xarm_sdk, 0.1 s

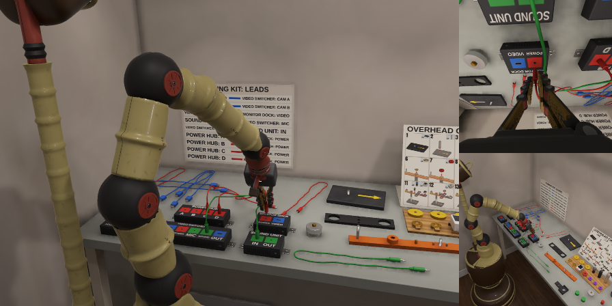R 538 -64 908, 49 6 -87, -13 99 0, 10. Base. Camera -564 -446 1489, 86 40 -33, 41 -91 -4
arm.set_servo_cartesian([537.5, -63.9, 908.2, -179.8, 29.8, -172.7])
arm.set_gripper_position(67)
base.move(0.0, 0.0, 0.0)

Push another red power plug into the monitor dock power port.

arm.set_servo_cartesian([526.5, -65.3, 904.9, -180.1, 29.5, -172.5])
arm.set_gripper_position(7)
